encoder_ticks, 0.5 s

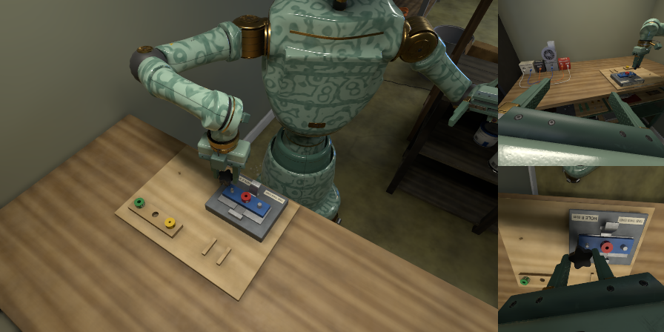R joints 109 57 -89 107 -125 119 -155, 493 -288 121, 0 -1 -100, 27 96 -1, 41. L joints 11 49 35 135 -102 72 -50, 449 291 258, 70 -69 -17, -71 -66 -25, 110. Torso joints 245. Base. Camera 971 -220 750, -63 -1 -78, -3 100 0
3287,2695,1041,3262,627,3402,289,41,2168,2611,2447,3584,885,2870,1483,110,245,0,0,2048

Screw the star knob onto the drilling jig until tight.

3274,2671,1036,3250,633,3373,242,32,2168,2610,2447,3583,886,2871,1482,110,245,0,0,2048
